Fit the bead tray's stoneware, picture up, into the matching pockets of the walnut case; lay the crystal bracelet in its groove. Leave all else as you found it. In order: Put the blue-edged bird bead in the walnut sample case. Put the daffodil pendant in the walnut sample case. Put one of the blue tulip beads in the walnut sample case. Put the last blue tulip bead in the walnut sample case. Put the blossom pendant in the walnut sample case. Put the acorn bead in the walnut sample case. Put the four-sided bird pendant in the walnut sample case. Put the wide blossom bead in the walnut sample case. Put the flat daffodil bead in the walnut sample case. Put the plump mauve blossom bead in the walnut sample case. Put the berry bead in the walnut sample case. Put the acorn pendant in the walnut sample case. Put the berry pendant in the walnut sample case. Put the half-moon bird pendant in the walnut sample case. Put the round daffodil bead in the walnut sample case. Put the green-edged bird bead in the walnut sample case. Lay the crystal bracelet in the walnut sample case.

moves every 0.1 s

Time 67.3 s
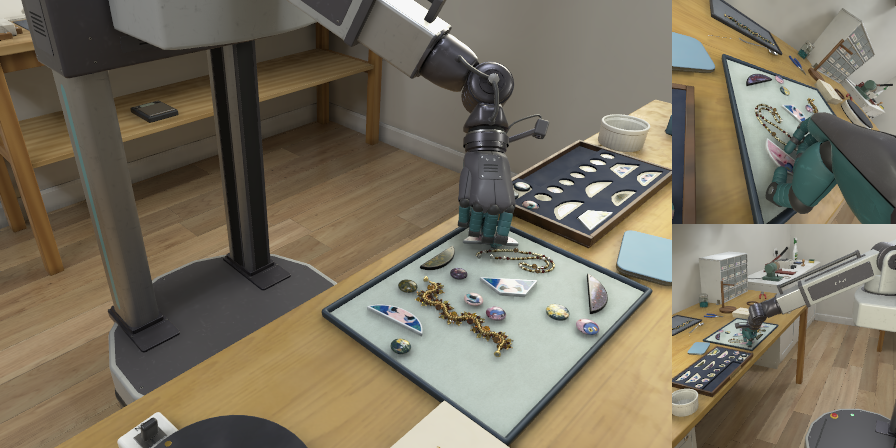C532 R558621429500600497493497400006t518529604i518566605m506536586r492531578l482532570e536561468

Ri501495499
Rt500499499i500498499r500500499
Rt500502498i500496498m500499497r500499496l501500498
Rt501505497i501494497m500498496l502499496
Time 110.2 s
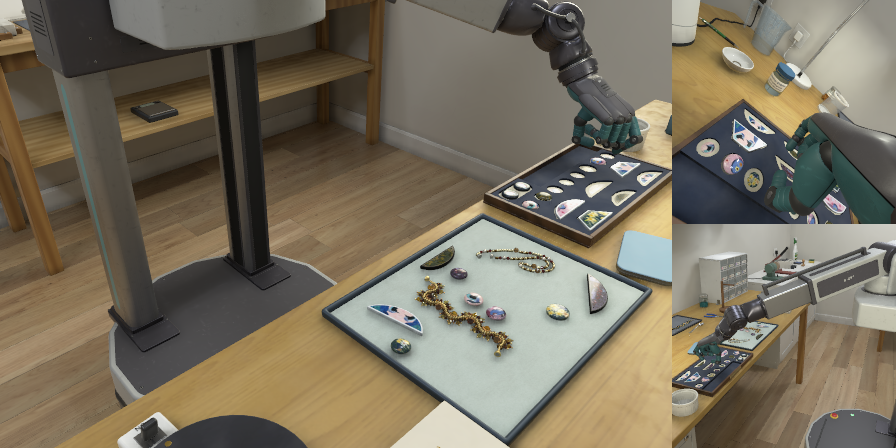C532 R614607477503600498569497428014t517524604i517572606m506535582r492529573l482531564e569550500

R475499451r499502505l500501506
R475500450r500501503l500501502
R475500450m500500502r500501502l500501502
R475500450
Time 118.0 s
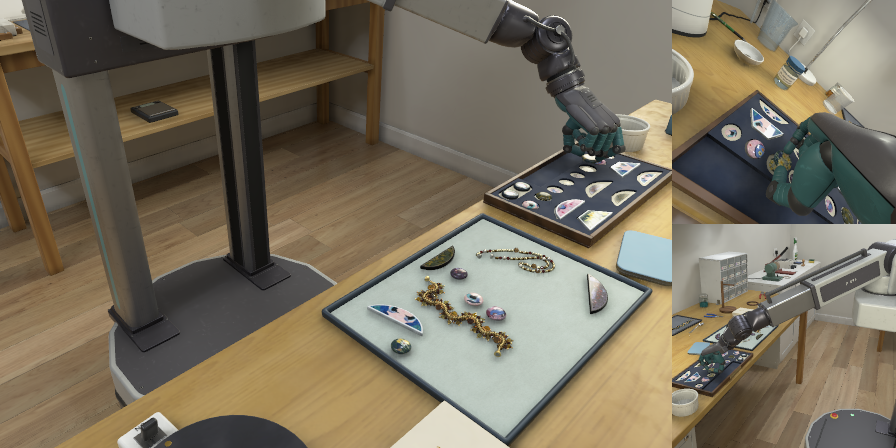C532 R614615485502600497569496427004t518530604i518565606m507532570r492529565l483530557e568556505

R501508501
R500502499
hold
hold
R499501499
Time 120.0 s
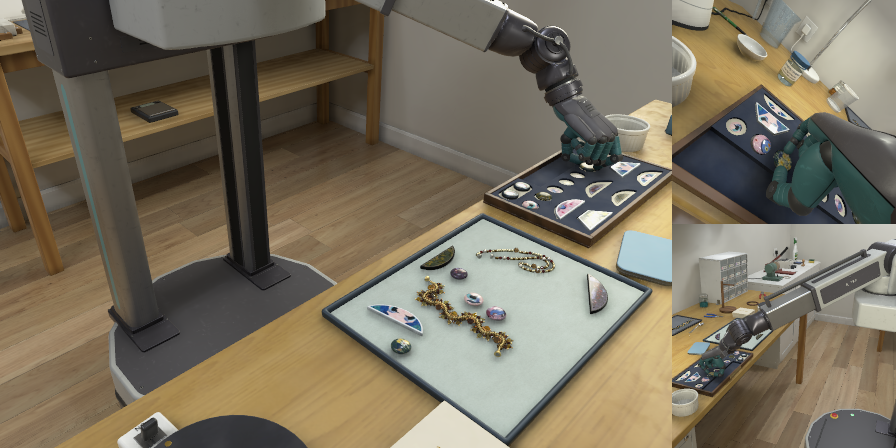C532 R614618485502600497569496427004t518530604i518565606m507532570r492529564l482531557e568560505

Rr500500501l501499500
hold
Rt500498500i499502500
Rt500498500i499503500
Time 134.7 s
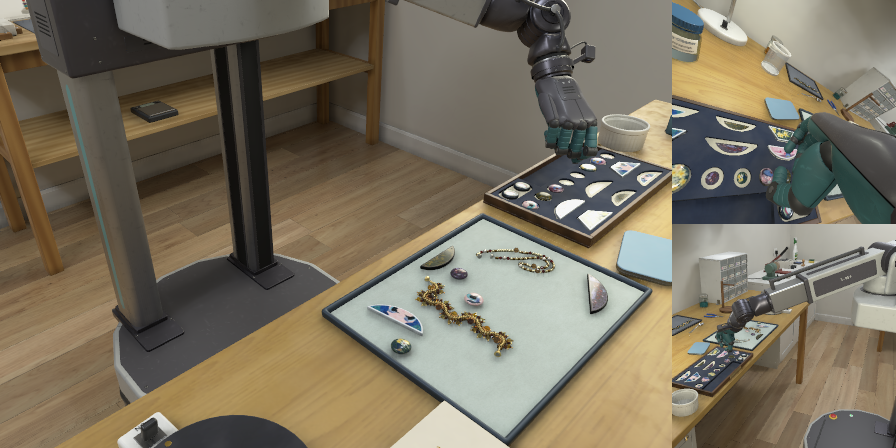C532 R597604465502600497523497403007t518529604i518567605m506536587r492531578l482532570e562547496

B521537500
B526546500
B529550501
B529551501
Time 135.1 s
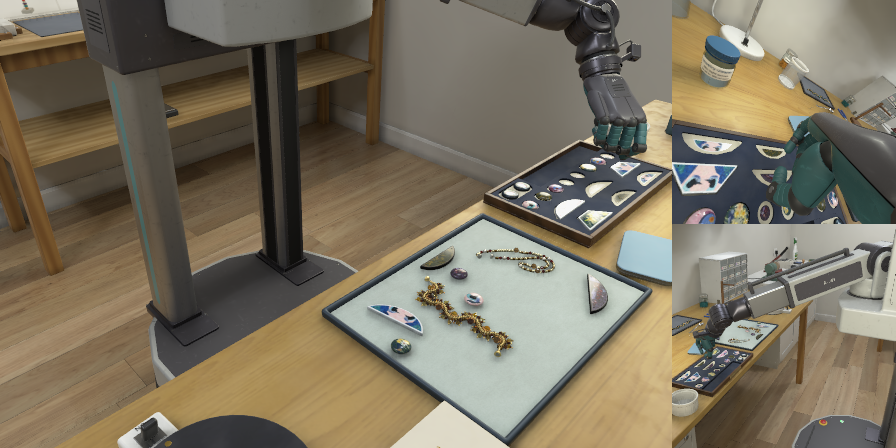C532 R620605470501600497523497403007t518529604i518567605m506536587r492531578l482532570e582548500

B527548500
B524541500
B519532500
B512520500
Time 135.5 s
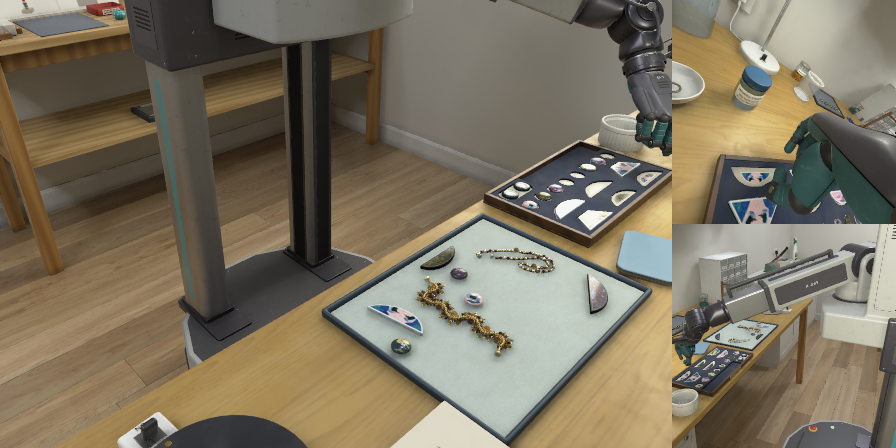C532 R638605474501600497523497403007t518529604i518567605m506536587r492531578l482532570e602547505

hold
hold
hold
hold
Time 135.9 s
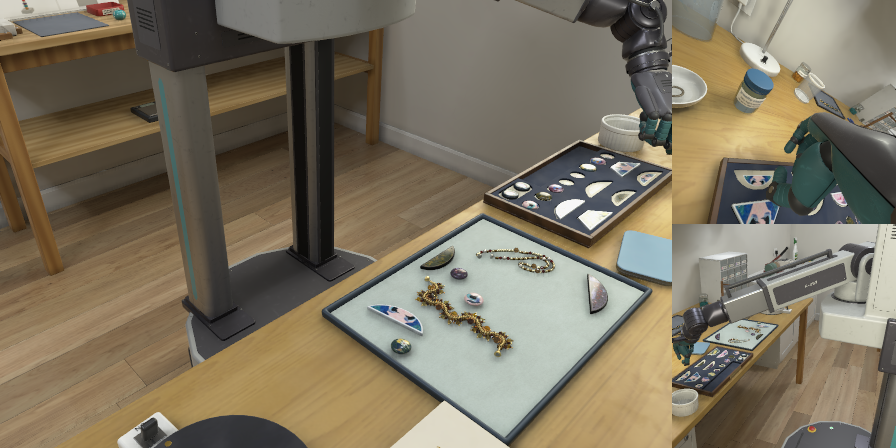C532 R638605474501600497523497403007t518529604i518567605m506536587r492531578l482532570e604547505

hold
hold
hold
R491500493500502500500t500498500i499502500
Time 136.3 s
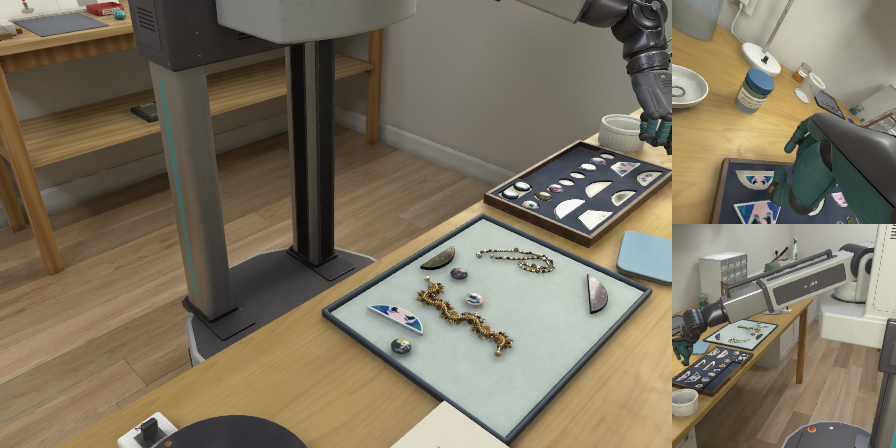C532 R638605474501600497523497403007t518529604i518567605m506536587r492531578l482532570e604547505

R482500486500504500500t500497500i499503500
R471501479500506500500
R463501474500508500500
R459501471500509500500
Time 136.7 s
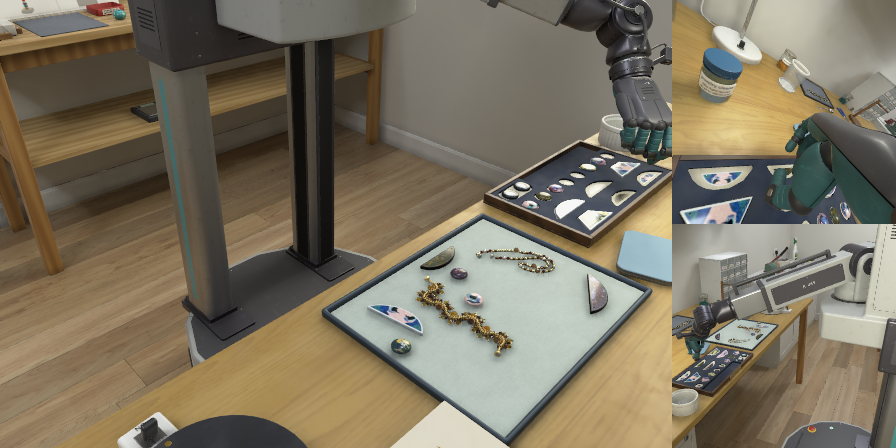C532 R625605465501600497513497401011t518526604i517569605m506536587r492531578l482532570e596547500

R458501470500510500500
R457501470500510501500
R457501470500510501500
R457501469500510501500
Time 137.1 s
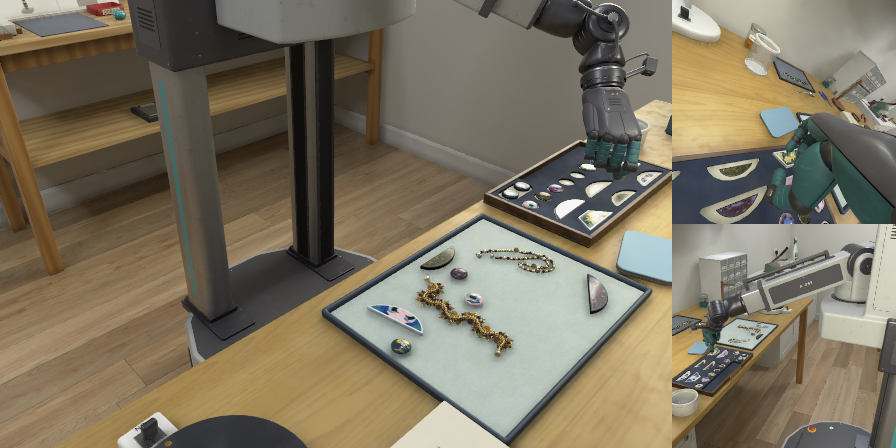C532 R606606452501600497499497400011t518526604i517569605m506536587r492531578l482532570e582547491

R457501469499510501500
R457501469499510501500
R457501469500510501500
R457502469500510500500
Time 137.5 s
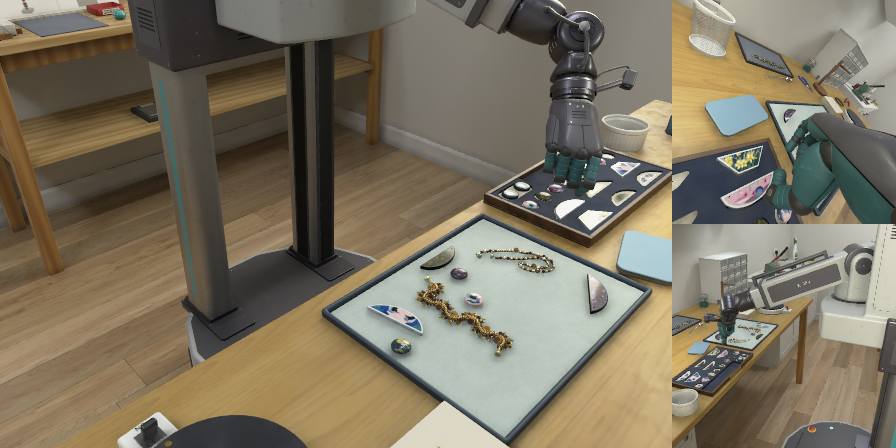C532 R588606440500600498484498401011t518526604i517569605m506536587r492531578l482532570e570547481

R457502469499510500500
R458501468499510501500
R460501467500510501500
R460501466500510501500
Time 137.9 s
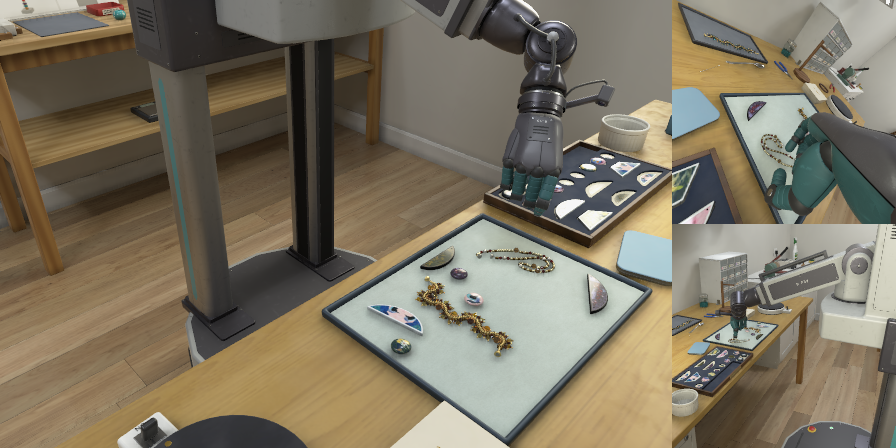C532 R570607426500600498470498405011t518526604i517569605m506536587r492531578l482532570e558547471

R459501466499509501500
R458501467499509501500
R457502469499510501500
R456508473499510501500
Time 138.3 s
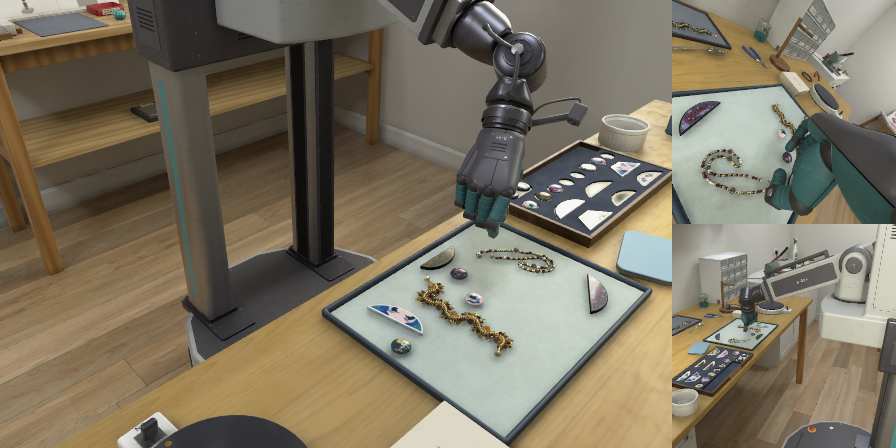C532 R552607413500600497457497410011t518526604i517569605m506536587r492531578l482532570e547547459

R459514477499509501500
R472521484500507501500
R487524491500506501500
R496518495
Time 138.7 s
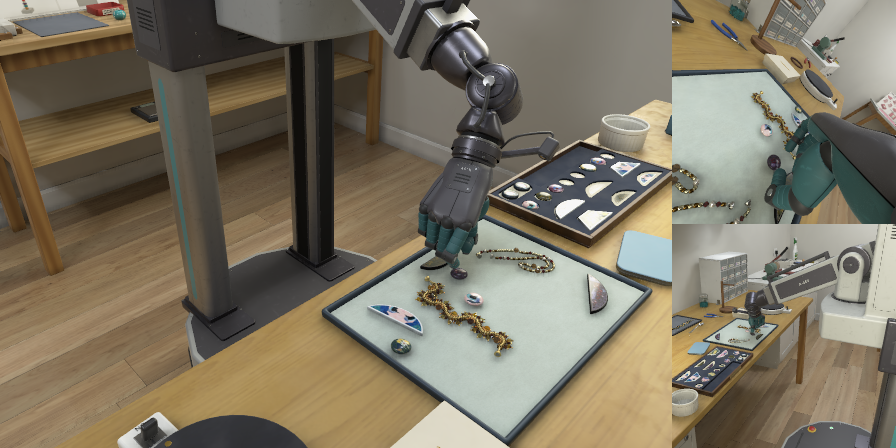C532 R541616408499600497448497415011t518526604i517569605m506536587r492531578l482532570e540554453

R500509497
hold
R501501500
hold
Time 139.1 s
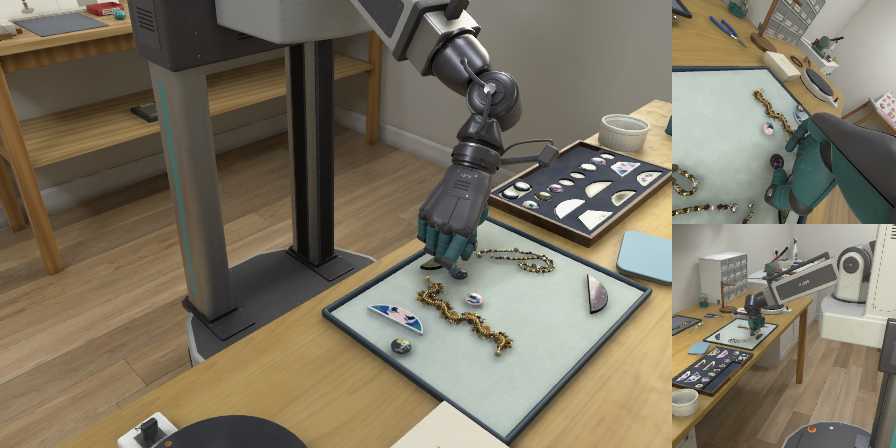C532 R541617408498600497448497415011t518526604i517569605m506536587r492531578l482532570e540556452

hold
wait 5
R501501498
R500502496
R499503496
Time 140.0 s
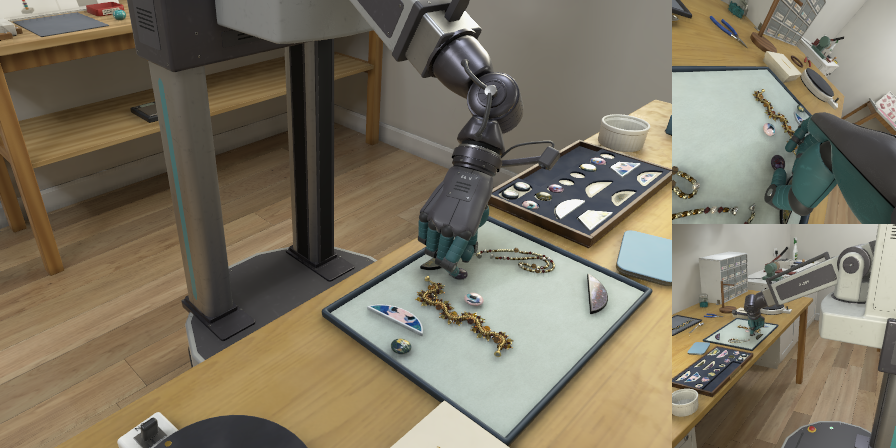C532 R541618407498600497448497415011t518526604i517569605m506536587r492531578l482532570e541557452

R500505497
R500506499
R500506499
R500506499
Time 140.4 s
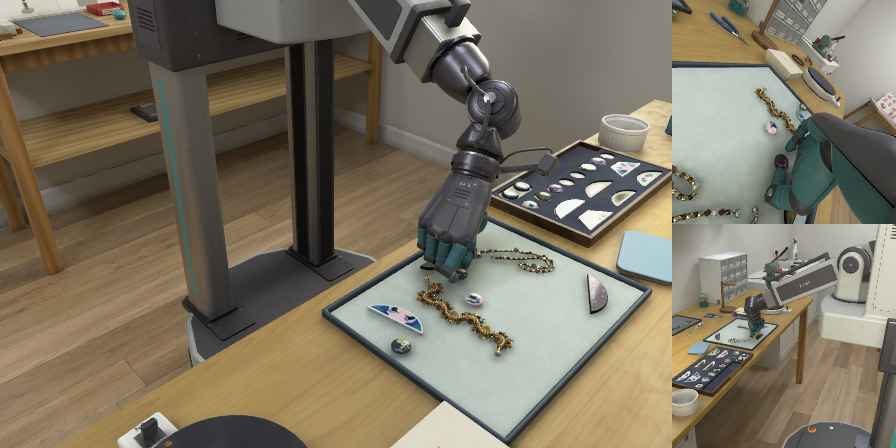C532 R541620406498600497448497415011t518526604i517569605m506536587r492531578l482532570e541559451

R500506499
R500504500
hold
R500500499t499500500
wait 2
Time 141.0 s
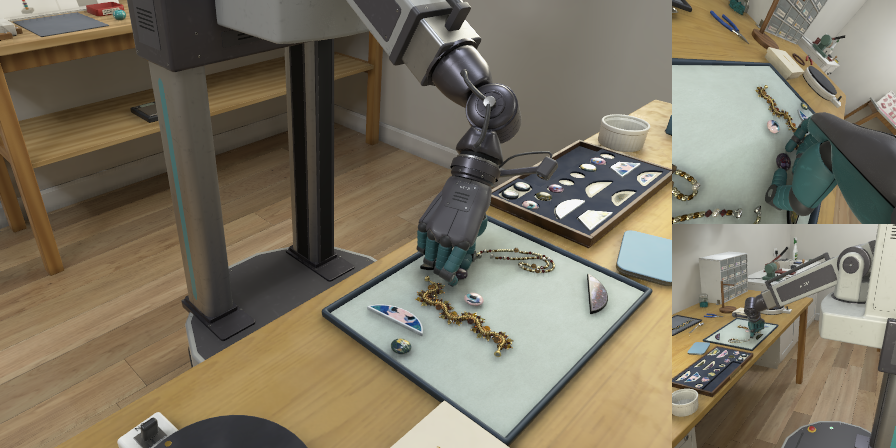C532 R541621406498600497448497415011t517526604i517570605m506536587r492531578l482532570e541560451

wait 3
R501500500t500504500i500497500
Rt501505500i501495500
hold
R500500499i501495499
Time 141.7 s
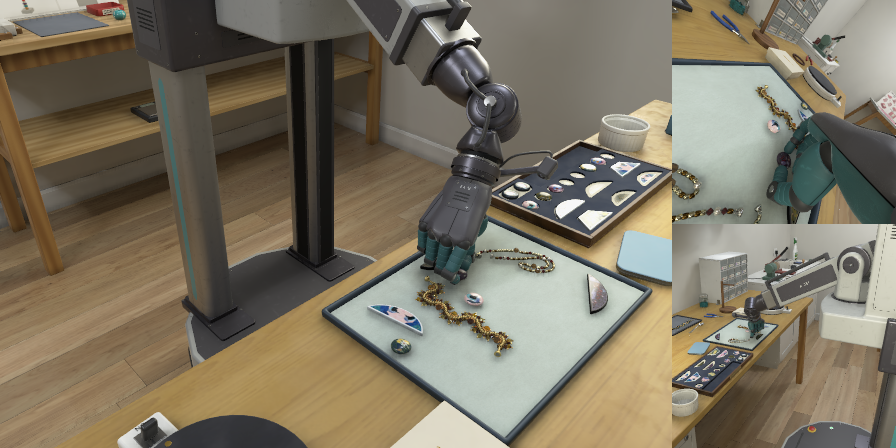C532 R541621407498600497448497415005t518530604i518565605m506536587r492531578l482532570e541560451

Rt500500499i500495499
Rt500498499i500498499m500500499
Rt500501498i500497498m500499497r500499497l501499498
Rt500502499m500498496r500499496l501499496
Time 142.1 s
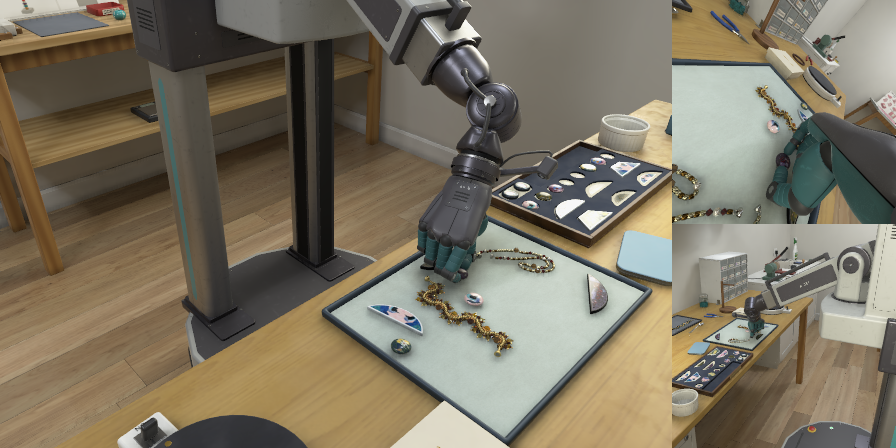C532 R541621406498600497448497415004t518530603i518563604m506535585r492531577l482532569e541559451

Rt500504499i501496498m500498496r500499496
Rt500504499i501495498m500498496r500499496l501499496
Rt500504499m500498496r500499496l501499496
Rt500505499i501494498m500499496r500499496
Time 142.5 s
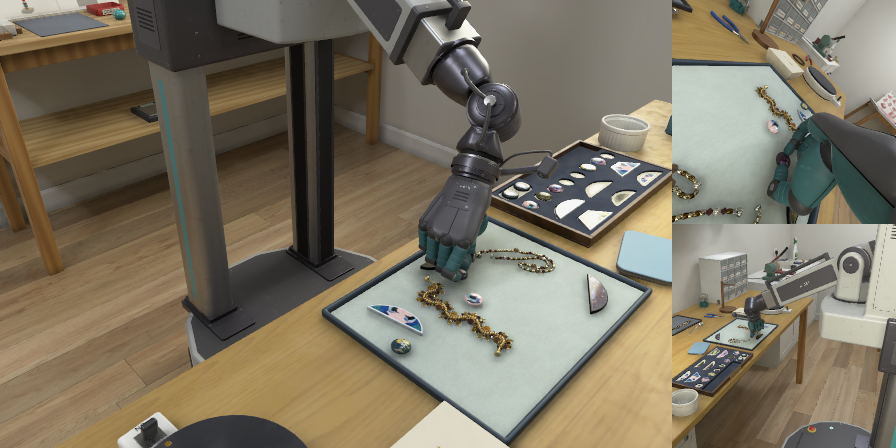C532 R541621406498600497448497415001t518532604i519562604m506533580r492530572l483531564e541559451

Rt500506498i501493498m500499496r500499496l501500496
Rt500505498i501494498m500499496r500499496l501500496
Rm500499496r500499496
Rm500499496r500499496l501500497
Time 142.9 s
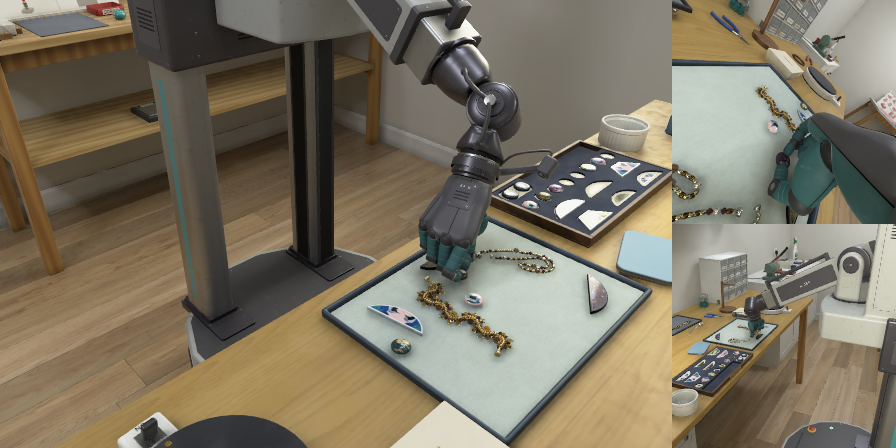C532 R541621407498600497448497415000t518532604i519562604m507532576r492529568l483530559e541559451

hold
Rt500505497m500500497r500500497
R500501499
hold
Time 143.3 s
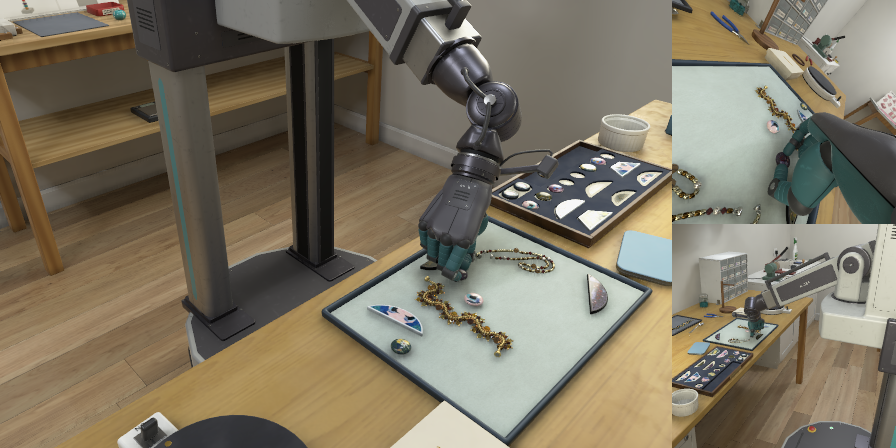C532 R541621407498600497448497415000t518532604i519562605m507532572r492528566l483531558e541559451

R500500499m500501498r499501498
hold
R500499499
R500494499t500505496m500500499r500500497
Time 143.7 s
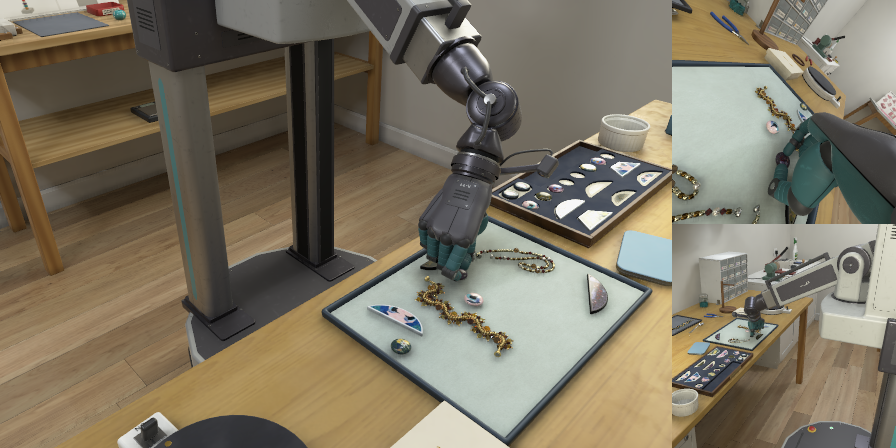C532 R541620406498600497448497415000t518532604i519562605m507533571r492529565l483531557e541559451

R500487499
R505479504500499500500
R512472512500498500500
R522474520500497500500
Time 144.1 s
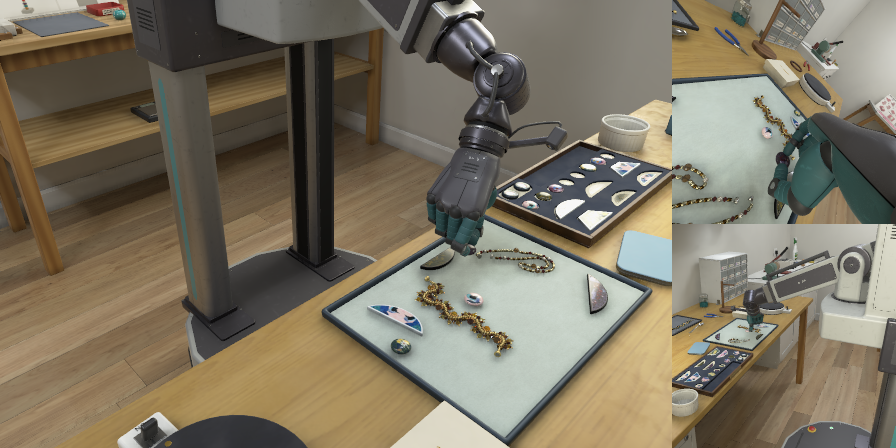C532 R545610410498600497450496414000t518533604i519562605m507532570r492529565l483531557e542552454

R534484525500497500500
R541494529500496500500
R542499533500496500500
R540501536501496500500
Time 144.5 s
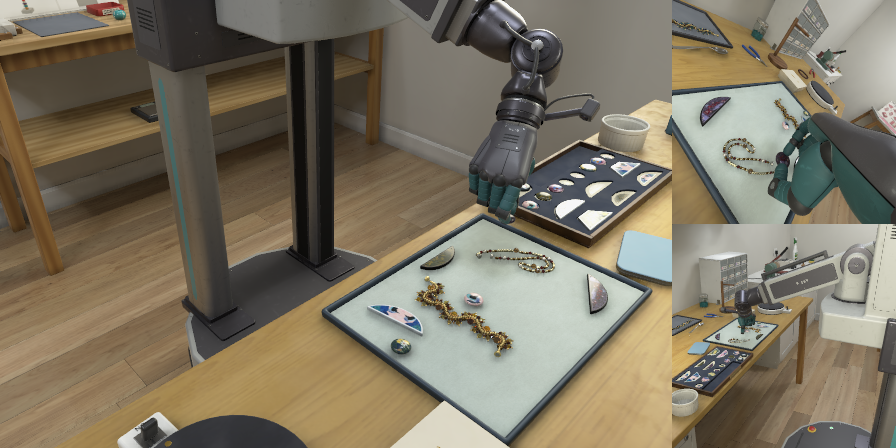C532 R561607423498600496455495411000t518533604i519562605m507532570r492529565l483531557e553548465

R538502538501496500500
R536502539501496500500
R534501541501496499500
R531501543501496499500
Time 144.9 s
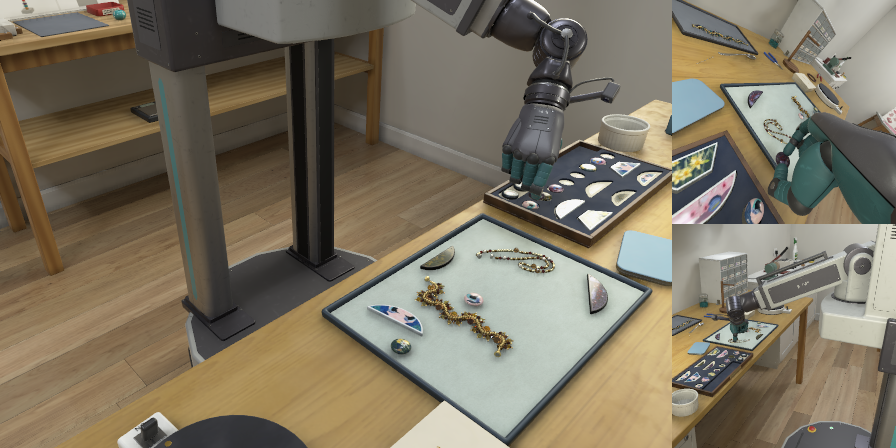C532 R576607441498600495460495409000t518533604i519562605m507532570r492529565l483531557e564548479

R528501543501496500500
R529501542502496500500
R532501540502496499500
R535502538501496499500
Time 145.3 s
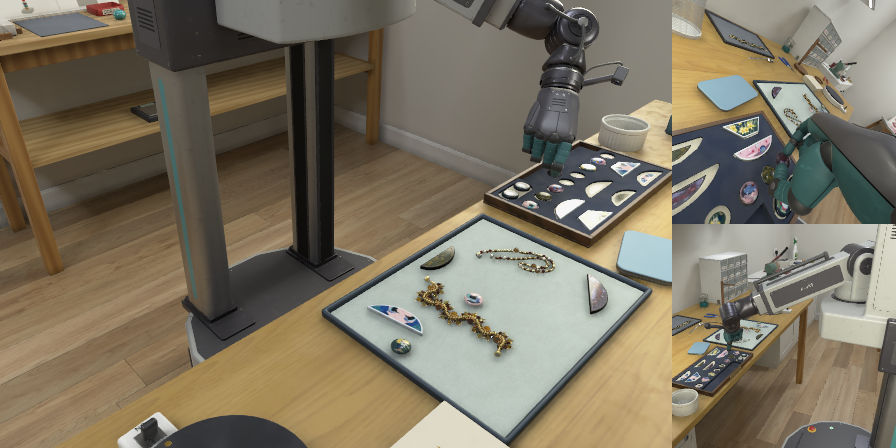C532 R589607459499600496465495406000t518533604i519562605m507532570r492529565l483531557e573548494

R536502538501496500500
R535503537501496500500
R534507536501497500500
R528514529501497500500
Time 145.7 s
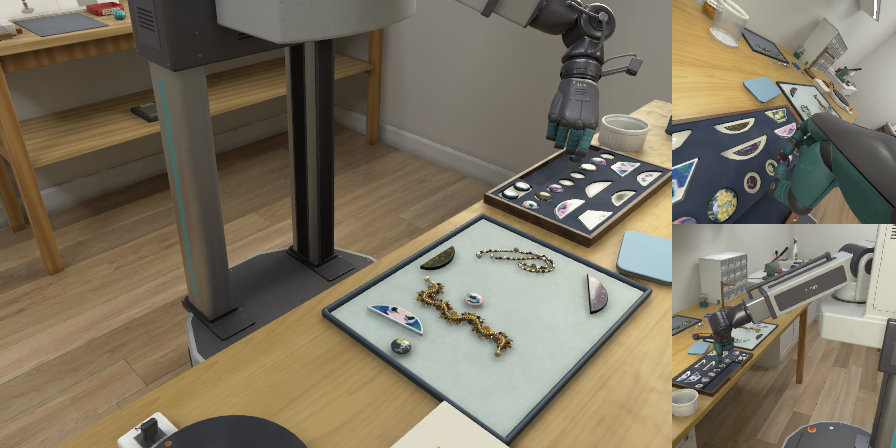C532 R604609475498600495470495405000t518533604i519562605m507532570r492529565l483531557e585550507

R518521518
R509521508501498499500
R503513502
R500505500
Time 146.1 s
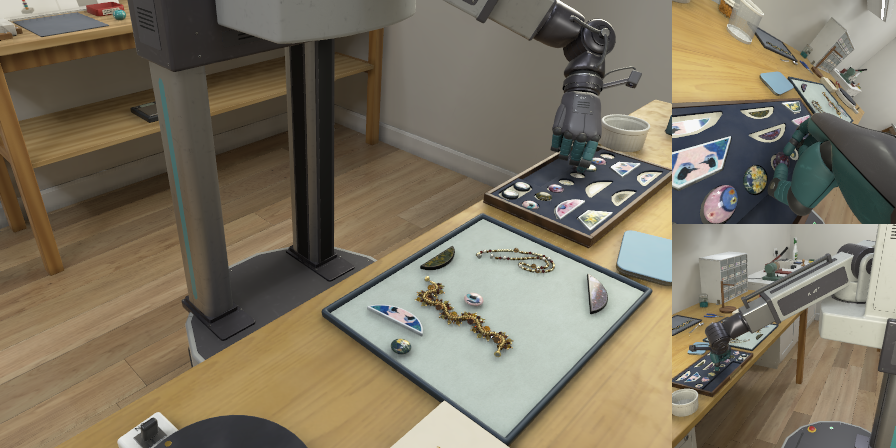C532 R607616479499600496472495404000t518533604i519562605m507532570r492529565l483531557e590556511

R500502499501500500500
hold
hold
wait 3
R499500498
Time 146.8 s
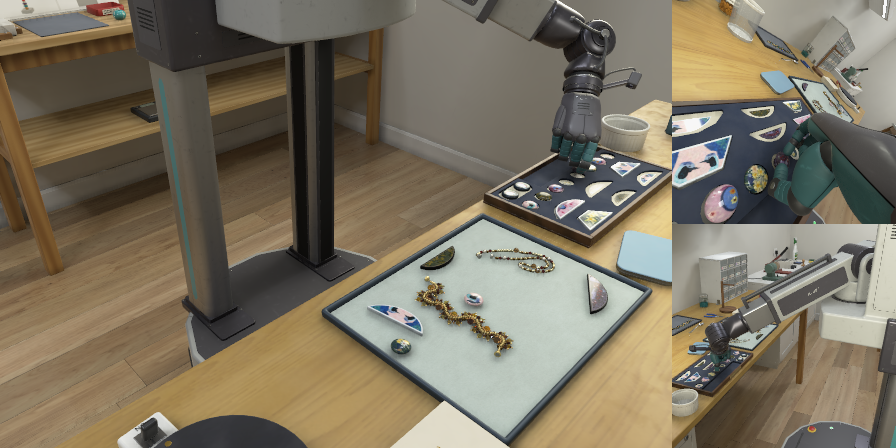C532 R607617479499600496472496404000t518533604i519562605m507532570r492529565l483531557e590557511

hold
hold
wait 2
R500502500
R500504500
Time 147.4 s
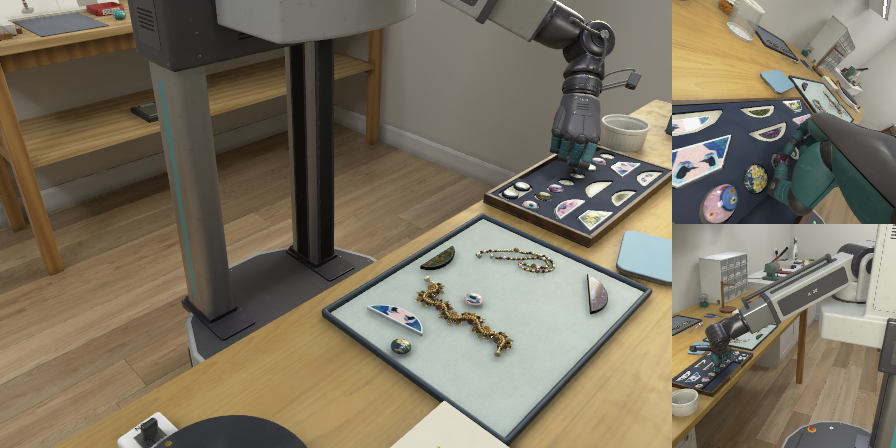C532 R607617479499600496472496404000t518533604i519562605m507532570r492529565l483531557e589557511

R500504499
R500503499
hold
hold
hold
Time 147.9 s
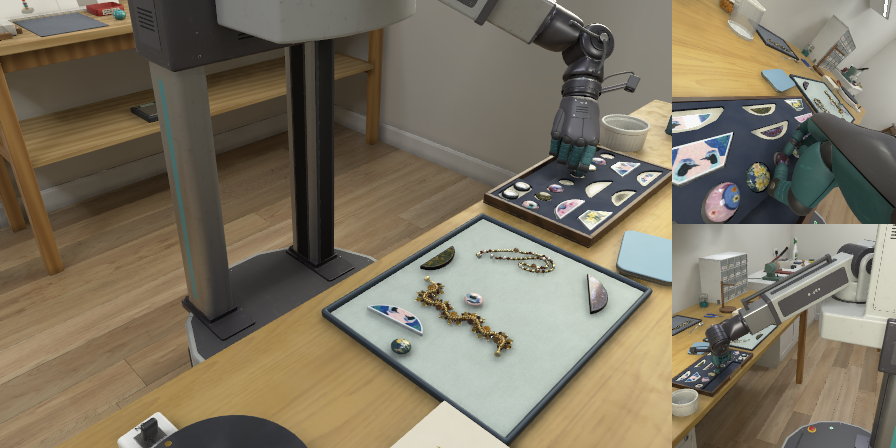C532 R607618479499600496472496404000t518533604i519562605m507532570r492529565l483531557e590558511

Rt500503498i500497499r500500499l500501500
Rt500499500i500499500r500500501l501500500
Ri500501500r499500500l500500501
Rr500500499l500499500
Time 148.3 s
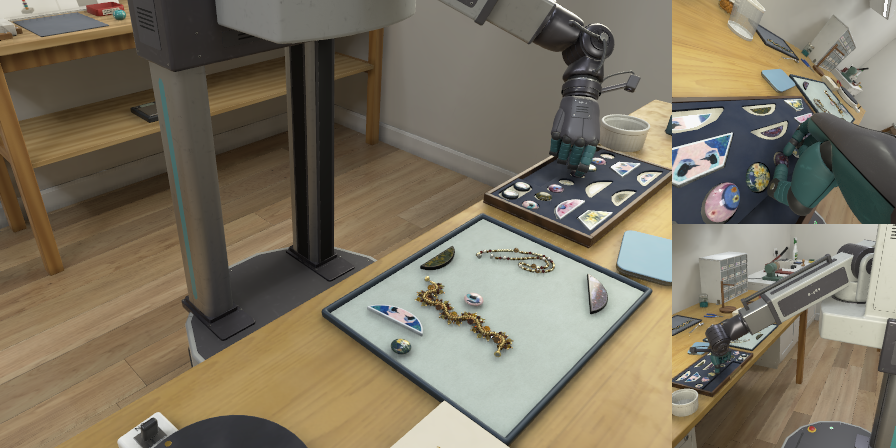C532 R607618479499600496472496404000t518532604i518562605m507532570r492528565l483531557e590558511

Rt500498500i500502500r500500499
Ri500502500
Rt500498500i500503500m500501507r500501505l500501504
Rm500501511l500500505
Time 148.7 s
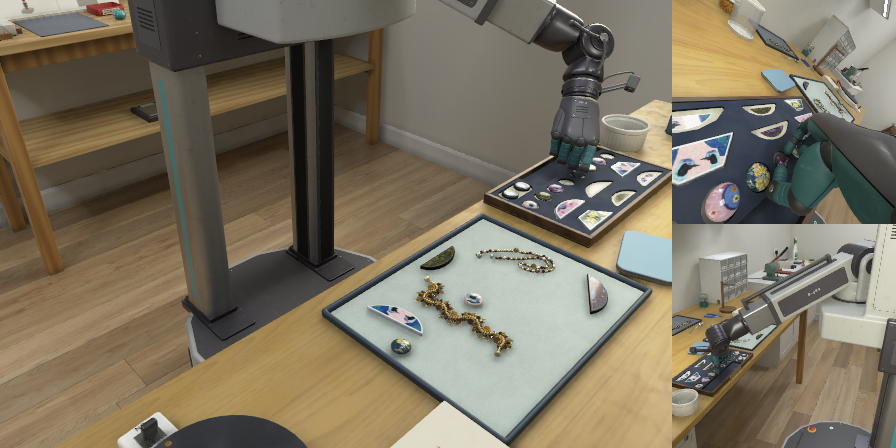C532 R607618479499600496472496404004t518530604i518565605m507533573r492529567l483530558e590558511

R500500498i499501500m500503512l500501510
R499499497m500503509r499502508l500501507
R499499496m500501503r499502507l500501505
Rm500501503r499501506
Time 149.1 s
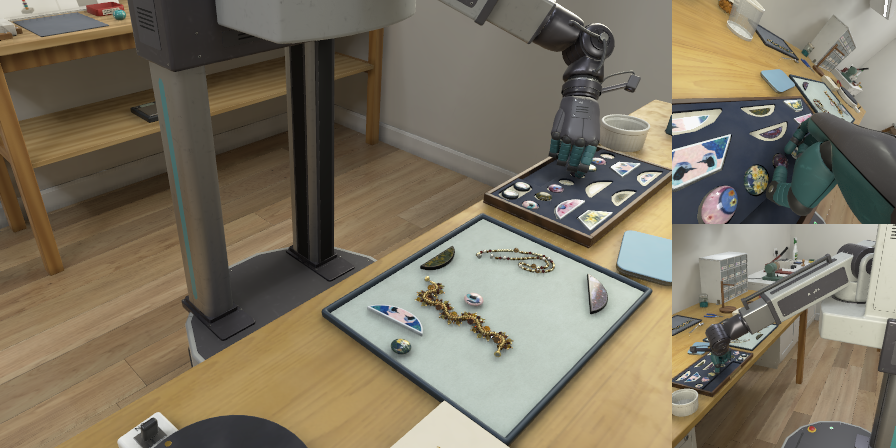C532 R607618478499600496472496404006t518530604i518566605m507535583r492531576l482531566e589558510

Rm500501503l500501502
Rl500501504
hold
R499495499t500498500i500502500
R499485499500502500500
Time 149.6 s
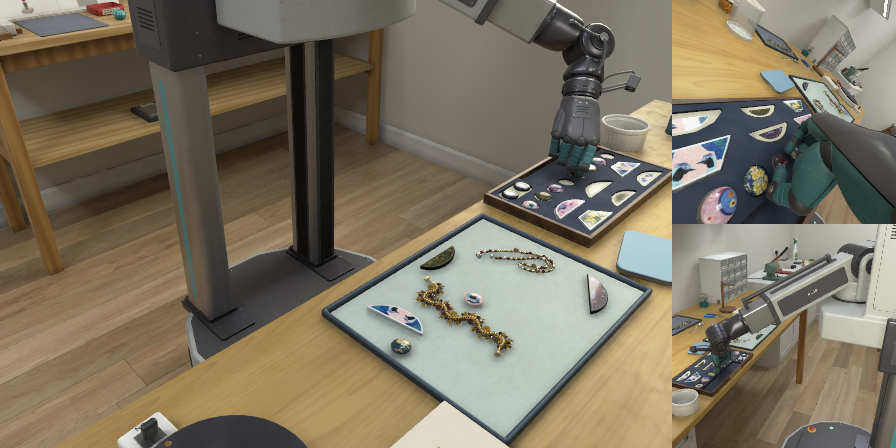C532 R606617478499600496472496404007t518529604i518566605m507536586r491531578l482532570e589557510

R493478493500508500500
R484476483500518500500t499500500
R474481474500525500500
R468490469500529500500
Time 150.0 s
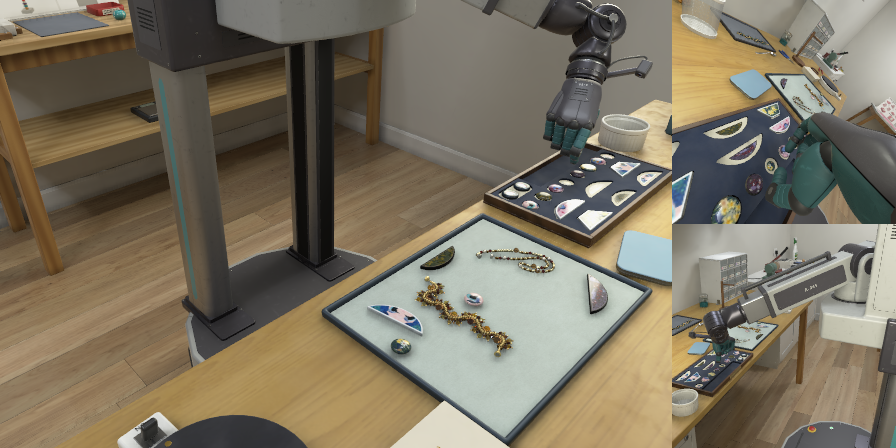C532 R600608472498600497450496413009t517528604i518568605m507536586r491531578l482532570e589549504

R464497466500530500500
R463499465500530500500
R463500464500530501500
R464500464500530501500
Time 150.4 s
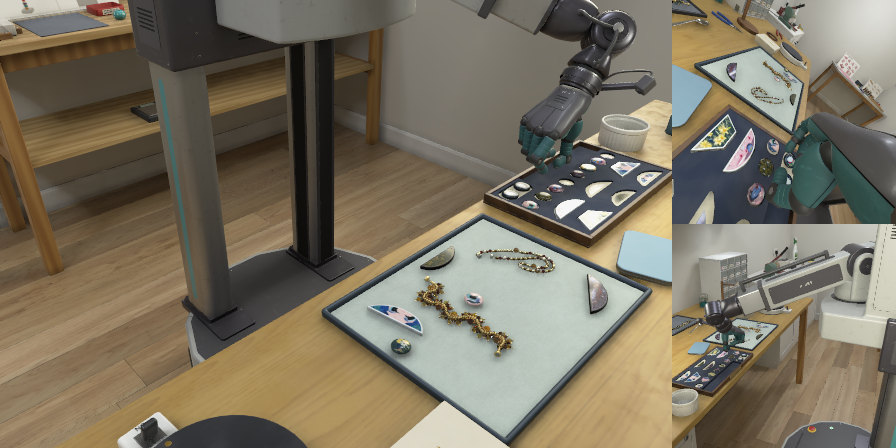C532 R584607458498600498418497443009t517528604i518568605m507536586r491531578l482532570e585549486

R464500464500530501500
R463500465500530501500
R463500465500531501500
R463501464500530501500
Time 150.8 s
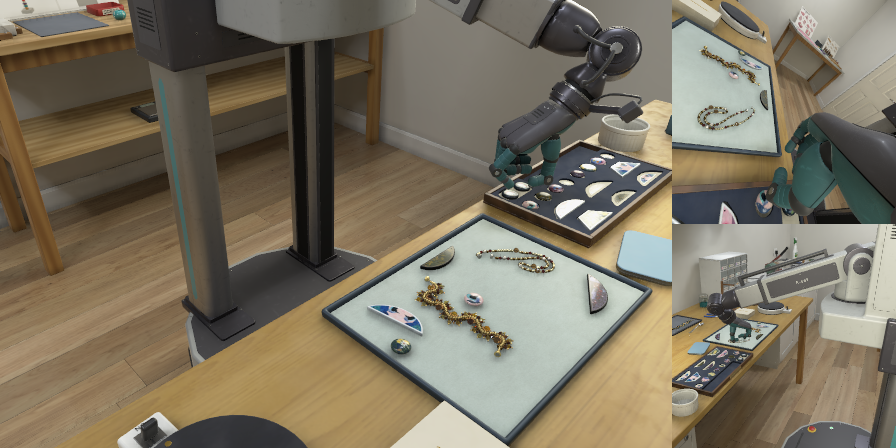C532 R569607443497600500401497484009t517528604i518568605m507536586r491531578l482532570e578549464

R463501464500530501500
R463500465500530501500
R463500465499530501500
R463501465499530500500
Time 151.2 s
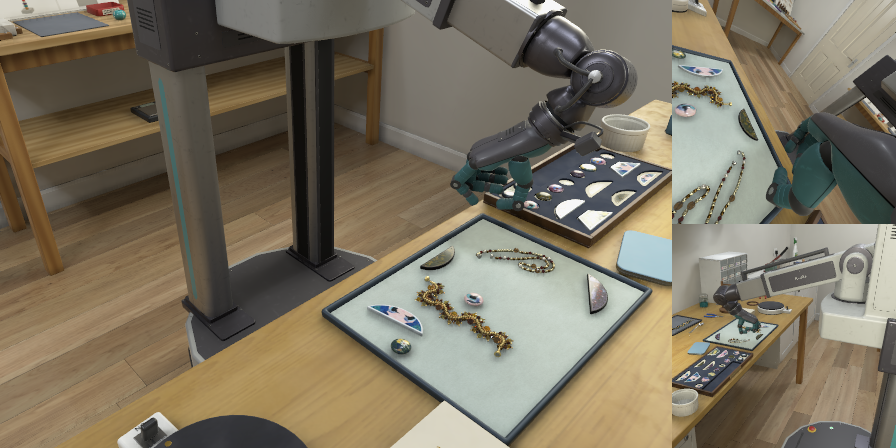C532 R553607429497600501404496529009t517528604i518568605m507536586r491531578l482532570e566549440

R464504466500529500500
R465510467500528501500
R473517474500525501500
R485523485500519500500
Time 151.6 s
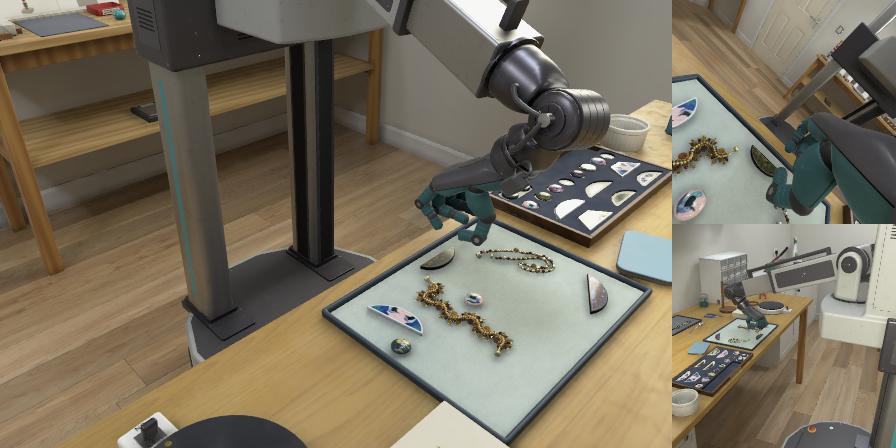C532 R539611416497600503424496565009t517528604i518568605m507536586r491531578l482532570e551553419

R494521494500511500500
R498512498
R500504499499501500500
R500502500
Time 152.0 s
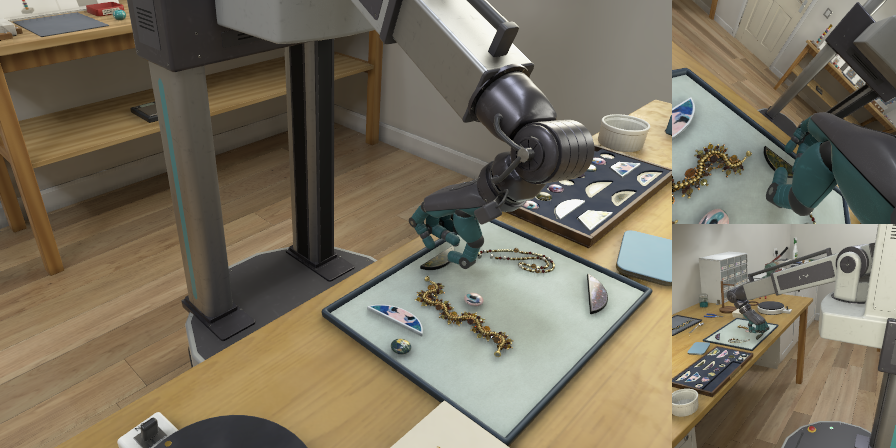C532 R537617414498600502432497573009t517528604i518568605m507536586r491531578l482532570e549558415

R500501500500500500500
hold
hold
R501501500
R502502502500499500500
